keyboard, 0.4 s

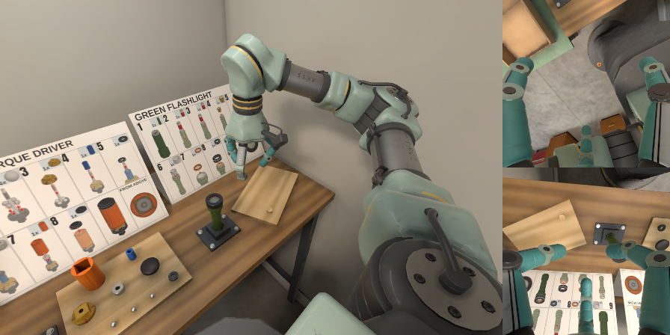R -8 363 450, -1 100 0, -96 -1 -29, 59, tips 0 -37 139, 33 18 139, -33 19 140. L -293 215 -60, 0 100 0, 72 0 70, 142, tips 0 82 147, 71 -41 147, -71 -41 147. Base. Head -44 39. Camera 581, 0 63 78, 100 0 0

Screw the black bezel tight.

R> d3 r2 w1 q1
